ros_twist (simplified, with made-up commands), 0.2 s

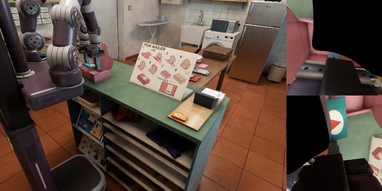R 353 45 143, -1 -2 -100, 100 0 -1, 0. L 350 167 143, 1 1 -100, -100 0 -1, 0. Base. Camera -213 -887 551, 64 59 -50, 69 -72 4

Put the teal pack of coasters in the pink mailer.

right_twist: {linear: {x: 0.000, y: 0.000, z: 0.000}, angular: {x: 0.00, y: 0.00, z: 0.00}}
right_gripper: {position: 0.000}
left_twist: {linear: {x: 0.000, y: 0.000, z: 0.000}, angular: {x: 0.00, y: 0.00, z: 0.00}}
left_gripper: {position: 0.000}
cmd_vel: {linear: {x: -0.004, y: 0.020}, angular: {z: 0.00}}
